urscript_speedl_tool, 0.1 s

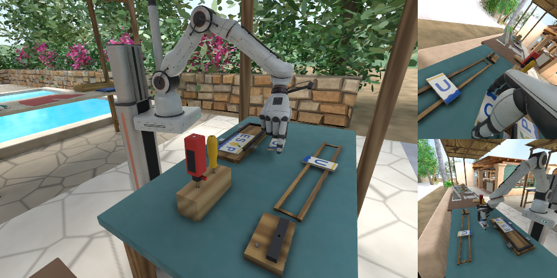R 280 344 748, 7 100 -5, -45 -1 -90, 72, tips 21 3 179, 22 128 181, 9 64 89, -14 61 80, -31 60 72. Base. Camera 419, -1 39 92, 100 4 0

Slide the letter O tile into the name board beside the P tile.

speedl(in_tool([-0.163, 0.135, -0.008, -0.09, 0.02, 1.42]), a=5)
rq_move(149)
set_thumb([0.000, 0.000, 0.000])
set_index([0.000, 0.000, 0.000])
set_middle([0.000, 0.000, 0.000])
set_ring([0.000, 0.000, 0.000])
set_little([0.000, 0.000, 0.000])
set_base([0.000, 0.000, 0.00])
